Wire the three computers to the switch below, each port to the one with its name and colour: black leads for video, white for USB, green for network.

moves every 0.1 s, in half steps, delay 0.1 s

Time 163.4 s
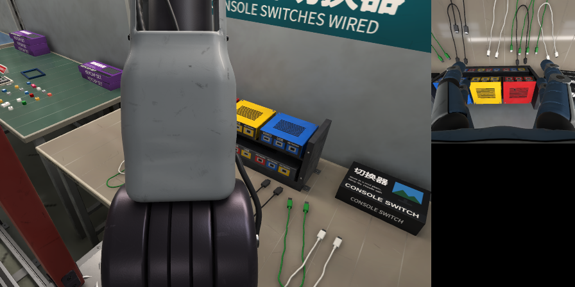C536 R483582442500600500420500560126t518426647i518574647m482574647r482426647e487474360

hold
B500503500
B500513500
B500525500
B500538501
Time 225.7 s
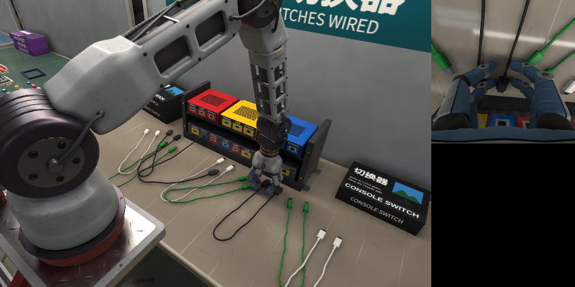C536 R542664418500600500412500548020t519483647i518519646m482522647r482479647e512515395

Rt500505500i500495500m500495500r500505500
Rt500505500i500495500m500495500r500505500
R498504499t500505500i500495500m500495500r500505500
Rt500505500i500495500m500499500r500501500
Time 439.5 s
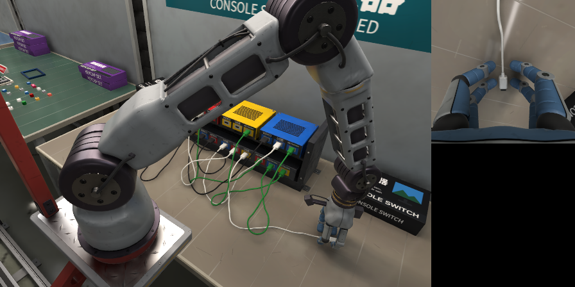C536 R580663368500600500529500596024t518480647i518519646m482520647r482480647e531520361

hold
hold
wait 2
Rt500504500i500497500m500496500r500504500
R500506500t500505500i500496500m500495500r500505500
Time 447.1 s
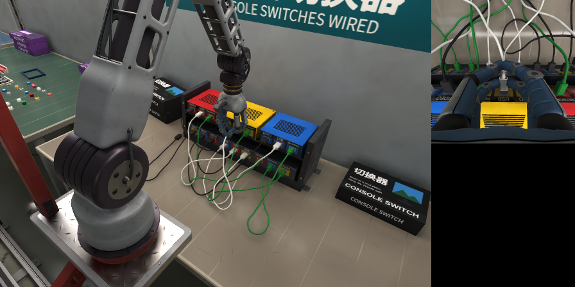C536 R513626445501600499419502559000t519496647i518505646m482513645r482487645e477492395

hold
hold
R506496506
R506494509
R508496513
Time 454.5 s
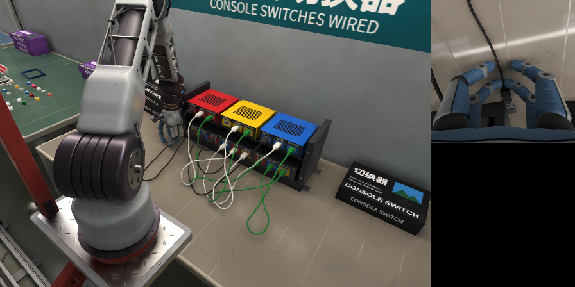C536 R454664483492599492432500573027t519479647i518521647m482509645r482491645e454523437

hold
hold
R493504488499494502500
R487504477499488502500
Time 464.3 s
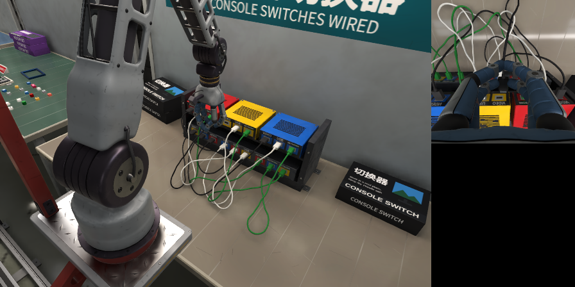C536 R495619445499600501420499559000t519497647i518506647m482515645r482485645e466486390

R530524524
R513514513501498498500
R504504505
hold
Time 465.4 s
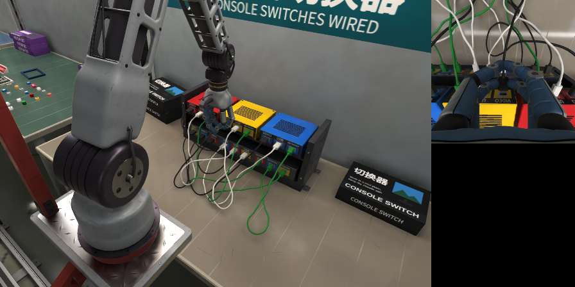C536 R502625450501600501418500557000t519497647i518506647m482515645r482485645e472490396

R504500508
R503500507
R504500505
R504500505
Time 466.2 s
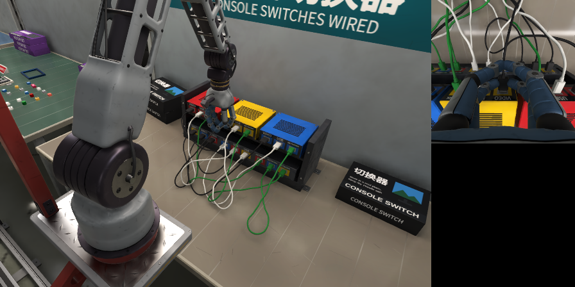C536 R504625452501600501419500558000t519497647i518506647m482515645r482485645e473491398

R506496509
R508496510
R508498510
R508498513
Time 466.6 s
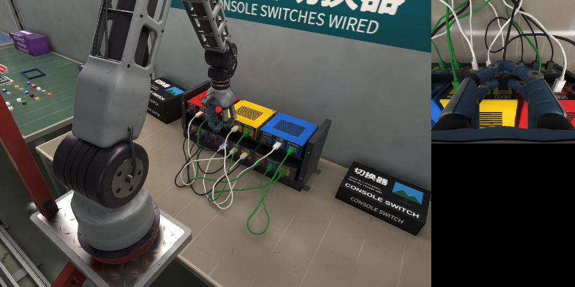C536 R504625453501600501419500558000t519497647i518506647m482515645r482485645e473492398

R509498515
R512498515
R510496514
hold
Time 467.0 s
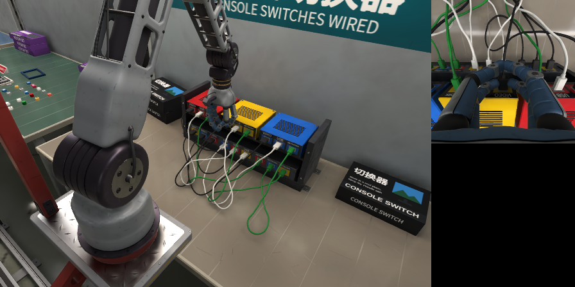C536 R505625454501600500419501558000t519497647i518506647m482515645r482485645e474492399

hold
hold
R503496507t499536471i500451455m500453464r500547464
R499496502t499516487i500472479m500470484r500530484
R500496500t499490498i500503496m500497498r500503498
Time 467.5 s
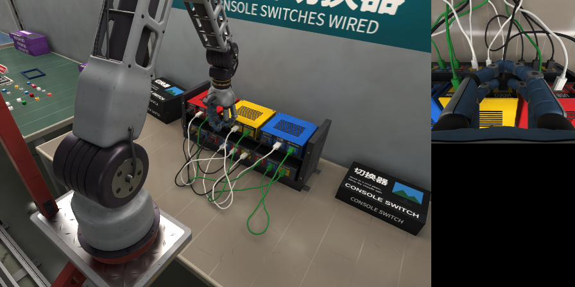C536 R505625454501600501419500558000t520497647i518506647m482515645r482485645e473492399

Rt499480500i500517500m500508501r500492501
Rt499478502i500520501m500509501r500492501
Rt500487502i500515502m500508501r500492501
Rt500497501i500505501m500503501r500497501
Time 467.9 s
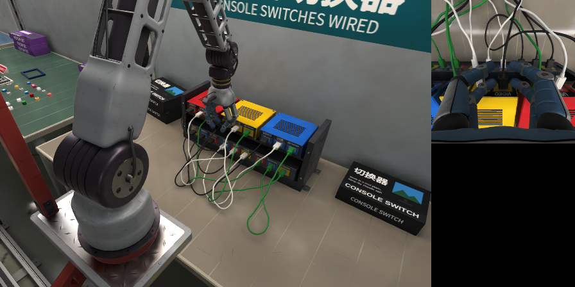C536 R505624454501600501419500558029t518477646i518521646m482522646r482478646e473492398

Rt500501500
Rm500499500r500501500
Rt500501500
R498498499t500498500i500502500m500501500r500499500
R493486493t500495500i500505500m500505500r500495500
R488470485t500492500i500508500m500509500r500492500
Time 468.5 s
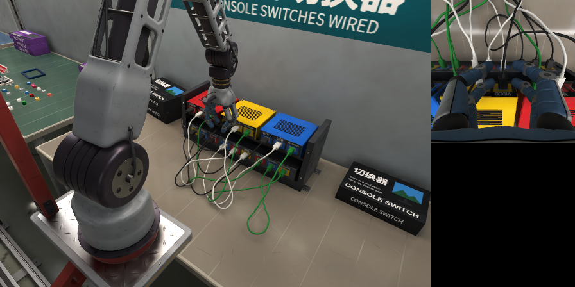C536 R505624453501600501419500558033t519475647i518524647m482524647r482476647e473491398

R485450478t500490500i500510500m500511500r500489500
R483436472t500489500i500511500m500511500r500489500
R480432458499502502500t500489500i500512500m500511500r500488500
R479440445t500492500m500508500
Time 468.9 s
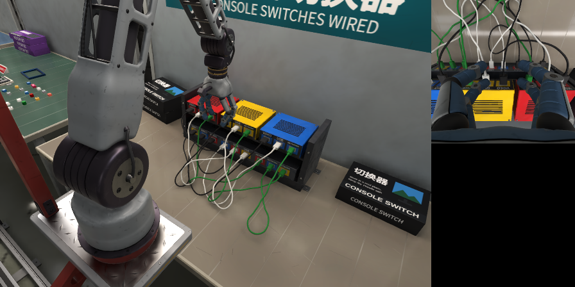C536 R501612448502600502419500558057t519463647i518536647m482536647r482464647e468486389

R478452438499502502500m500505500
R478462438497504501500
R485474450
R491482466499502502500
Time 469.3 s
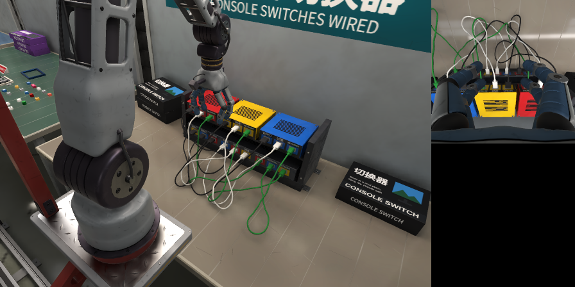C536 R496602435501600501420500560069t519457647i518542647m482542647r482458647e460480374

R495492485
R498498496
R500500500
hold
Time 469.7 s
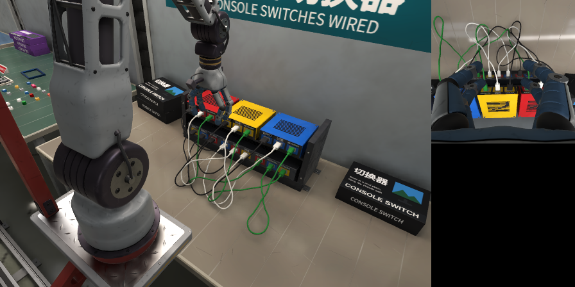C536 R496601432500600501420500561069t519457647i518542647m482542647r482457647e458478369

hold
hold
hold
hold
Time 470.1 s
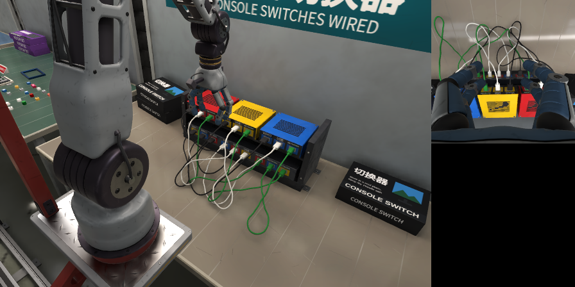C536 R496601432500600500420500561069t519457647i518542647m482542647r482457647e458478369

hold
hold
hold
hold
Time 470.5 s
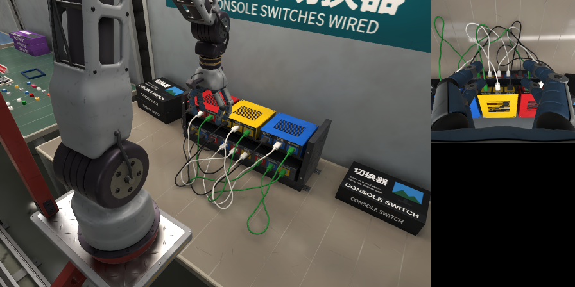C536 R496601432500600500420500561069t519457647i518542647m482542647r482457647e458478369

done
